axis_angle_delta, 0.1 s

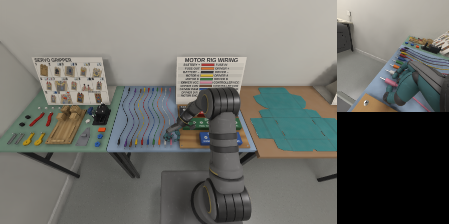R 349 139 10, -52 0 -86, 1 100 0, 12, tips 14 22 91, 15 57 92, 5 37 63. Base. Head 0 52. Camera 15 159 703, 62 0 -79, 0 -100 0

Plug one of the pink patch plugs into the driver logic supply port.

position: 0.0 -0.4 -0.5; gripper: 1.2; thumb: 0.0 0.0 0.0; index: 0.0 0.0 0.0; middle: 0.0 -0.1 0.0
base: 0.0 0.0 0.0
